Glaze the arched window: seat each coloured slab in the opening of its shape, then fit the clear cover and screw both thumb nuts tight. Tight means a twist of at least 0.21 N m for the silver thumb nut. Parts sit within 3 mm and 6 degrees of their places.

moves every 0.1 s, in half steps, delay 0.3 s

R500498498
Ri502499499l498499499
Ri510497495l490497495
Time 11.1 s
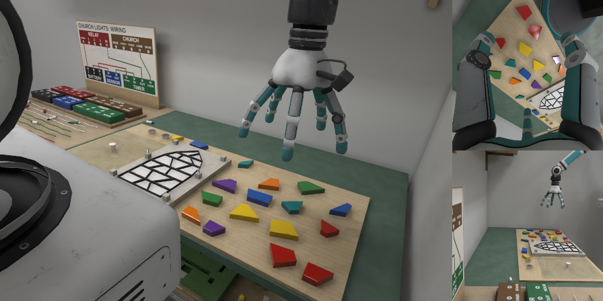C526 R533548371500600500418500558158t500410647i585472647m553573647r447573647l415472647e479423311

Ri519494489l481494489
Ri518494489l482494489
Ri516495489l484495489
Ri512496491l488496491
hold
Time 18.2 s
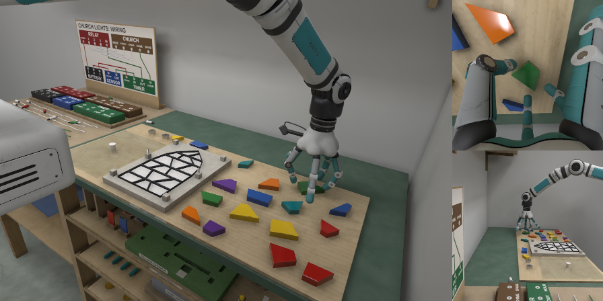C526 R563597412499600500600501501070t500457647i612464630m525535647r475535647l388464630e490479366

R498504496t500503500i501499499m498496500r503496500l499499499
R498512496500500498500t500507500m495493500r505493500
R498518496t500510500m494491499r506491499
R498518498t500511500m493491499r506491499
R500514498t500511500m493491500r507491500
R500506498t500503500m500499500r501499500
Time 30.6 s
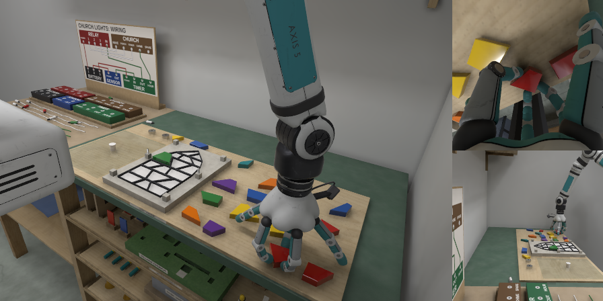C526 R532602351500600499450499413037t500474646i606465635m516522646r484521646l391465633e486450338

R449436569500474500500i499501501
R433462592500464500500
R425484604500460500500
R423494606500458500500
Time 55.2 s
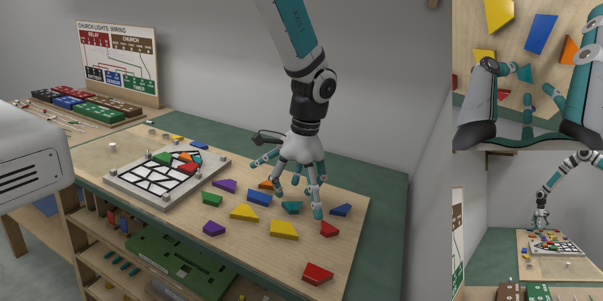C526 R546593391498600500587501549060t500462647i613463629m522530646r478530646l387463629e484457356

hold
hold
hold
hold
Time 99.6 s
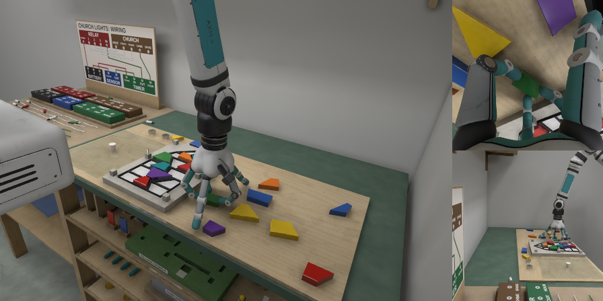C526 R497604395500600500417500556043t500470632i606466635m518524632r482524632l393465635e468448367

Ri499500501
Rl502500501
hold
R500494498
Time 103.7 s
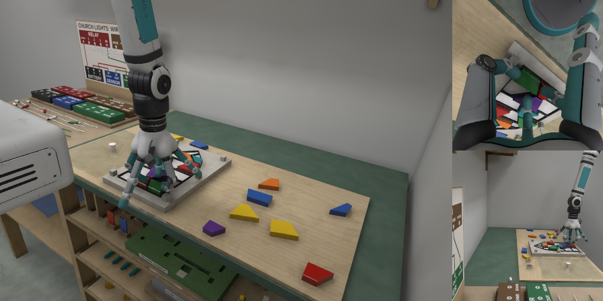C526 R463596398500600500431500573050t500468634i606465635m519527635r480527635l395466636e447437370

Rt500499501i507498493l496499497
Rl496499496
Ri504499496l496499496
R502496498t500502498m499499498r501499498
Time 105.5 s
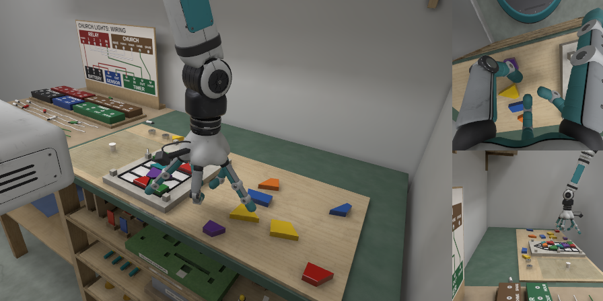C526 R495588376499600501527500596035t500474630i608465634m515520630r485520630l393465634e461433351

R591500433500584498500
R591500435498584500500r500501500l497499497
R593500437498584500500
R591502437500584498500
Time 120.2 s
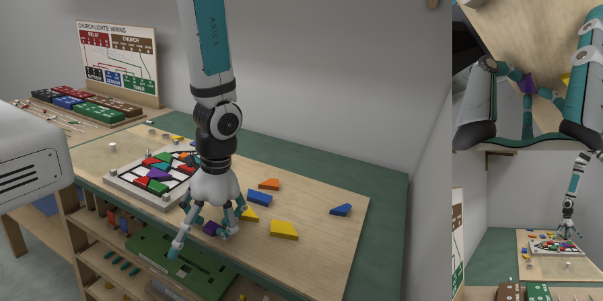C526 R498604369499600500595501469040t500472633i611464631m516523632r483523633l387463629e474444354

Rt500504500m499497500r502497500
Rt500507500m497495500r504494500
Rt500510500m495492500r506492500
Rt500500499m499500500r501499500
Rt500501498i499500500m498499498r501499498l503501503
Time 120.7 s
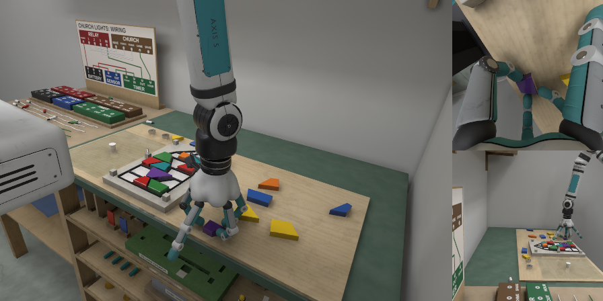C526 R498604369499600500595501469037t500474633i611464631m516521632r484521633l387463629e474444354

Ri497501503l505501504
Rt500503499i496502503m498498499r502498498l506502505
Ri497501502l506502505
Ri498501502m498498499l505502504
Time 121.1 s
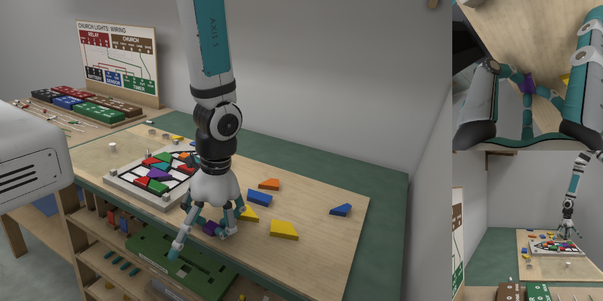C526 R498604369499600500595501469031t500477632i609464632m514519632r486519633l388464630e474444354

Ri494502504l505502504
Rl505502504
Ri497501502l505502504
Ri496501502l505501503
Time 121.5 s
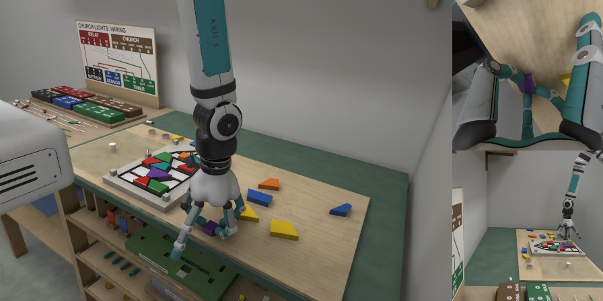C526 R498604369499600500595501469030t500478632i606466635m514519633r486519632l395466636e474444354

R500494498
R500486498
R496466504500492498500
R491438516500478498500
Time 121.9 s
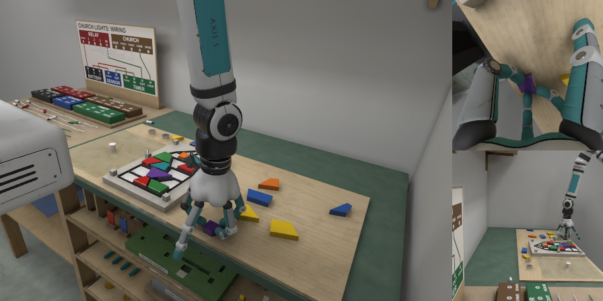C526 R498604369499600500595501469030t500478632i599468640m514519633r486519632l401468640e474444354

R484430533500460500500
R477446551500438500500
R473470563500424500500
R473488567500418502500
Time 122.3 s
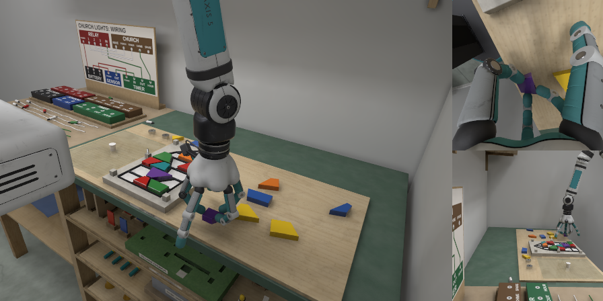C526 R497595372500600500598500480030t500478633i597468641m514519633r486519632l402468640e468438352

R471498568500416502500
R471500568500416500500
R471498568500416500500
R471498568500418500500
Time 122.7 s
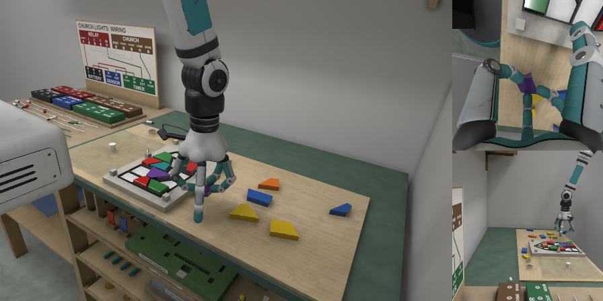C526 R491590385500600500593500536030t500478633i597468641m514519633r486519632l402468640e460434356

R471498566502418502500
R471498566502416502500m497498498r502498499
R471498568502416500500
R471498568500418500500
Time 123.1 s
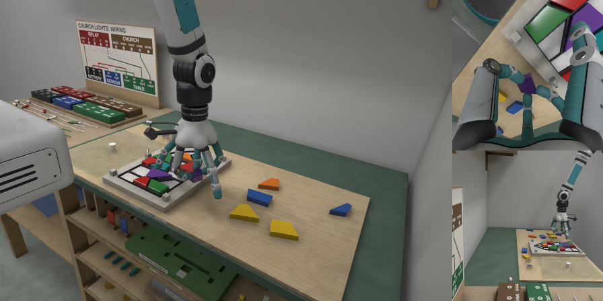C526 R485590400501600499555500584030t500478633i597468641m514519633r486519632l402468640e455436363

R471498568500418500500
R471498568500416500500
R471500566502416502500
R471498566502416502500
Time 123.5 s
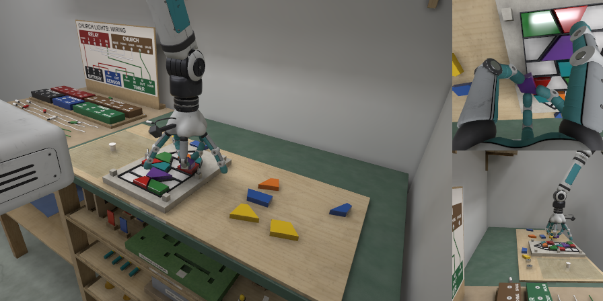C526 R479590413500600499503501600030t500478633i597468641m514519633r486519633l402468640e451439370

R473498565502416500500
R471498568500418500500
R473502563500422500500
R477510555502428500500
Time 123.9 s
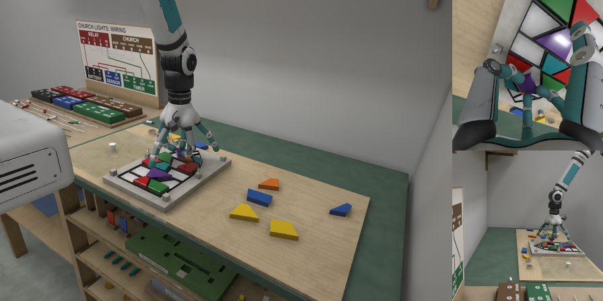C526 R472590430500600500437500578030t500478632i597468641m514518632r486519633l402468640e447443377

R484518539502448500500
R491522520500472500500
R496518506
R500508498502498502500
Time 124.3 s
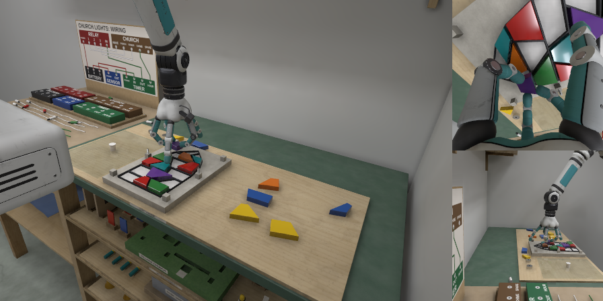C526 R467591444501600500406501533030t500478632i597468641m514518632r486519633l402468640e444448384

hold
hold
R500498498
hold
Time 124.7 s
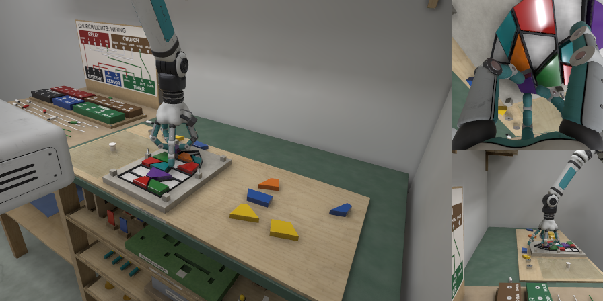C526 R466595446500600500403500525030t500478632i597468641m514518632r486519633l402468640e444452387

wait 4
R502498496
hold
hold
hold
R500500496500500498500
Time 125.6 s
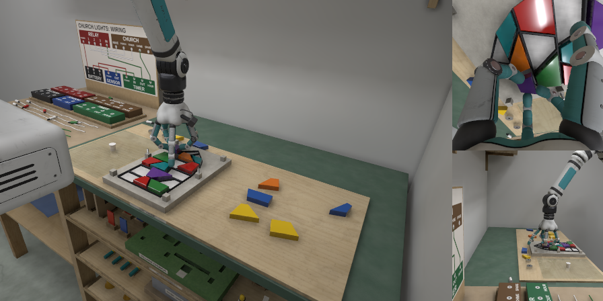C526 R466595445500600500403500525030t500478632i597468641m514518632r486519633l402468640e444451387

R500504496
R500508498
R500510498
R500510498
R502508498
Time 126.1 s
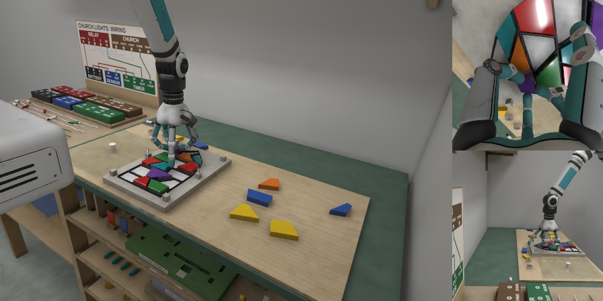C526 R466595445501600500403501525030t500478632i597468641m514518632r486519633l402468640e444452387

R502504498
hold
R500500498
hold
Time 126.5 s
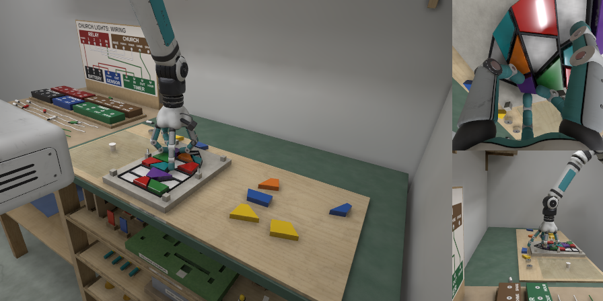C526 R466598445501600500403501525030t500478632i597468641m514518632r486519633l402468640e444453388

hold
R500496496t500501500m497499499
Rm499500500r501499500
R500496498t500499500m500501500r500501500
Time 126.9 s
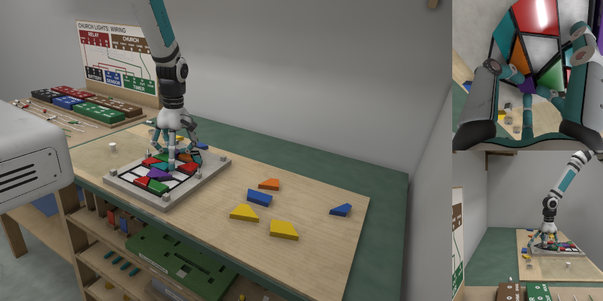C526 R466598445501600500403501525030t500478632i597468641m514518632r486519633l402468640e444454388

R502494498m501501500
R502490498t500498500m501501500r499501500
R500488498t500496500i506498496m503503500r498503500l494498496
R500488498t500495500i510497494m502503500l490497493
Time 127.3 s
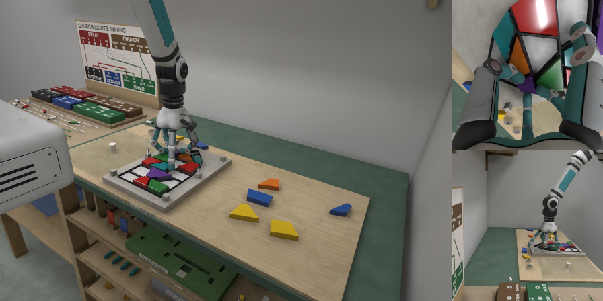C526 R466598445501600500403501525030t500478633i597468641m514518632r486519633l402468640e444453388

R500486496i510497493l488497492
R500488496i509497493l492498494
Rl495498495
R500496498i506498494m500501500l498499498
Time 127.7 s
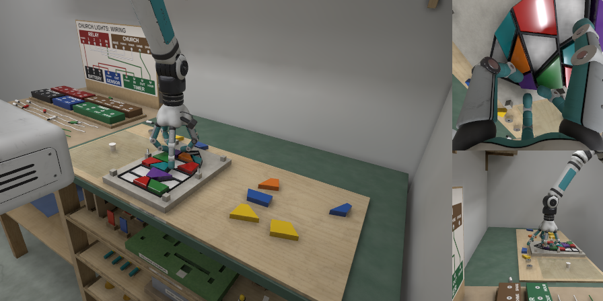C526 R466596446501600500403501525037t500474633i603466637m516521632r484522633l398466637e444452387

Ri503499497l496499496
Ri503499497l496499496
Rl496499496
Rt500499500m501501500r499501500
